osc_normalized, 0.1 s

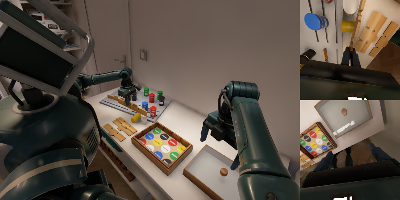R 475 -249 1118, 0 0 -100, 0 -100 0, 110. L 400 359 965, 0 0 -100, -90 -43 0, 6. Base. Camera 127 -414 1500, 42 74 -53, 88 -48 2

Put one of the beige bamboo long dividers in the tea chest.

[0.000, 0.000, 0.000, 0.000, 0.000, 0.000, -1.00, 0.041, -0.140, 0.020, -0.010, 0.005, -0.021, 1.00, 0.000, 0.000, 0.000]
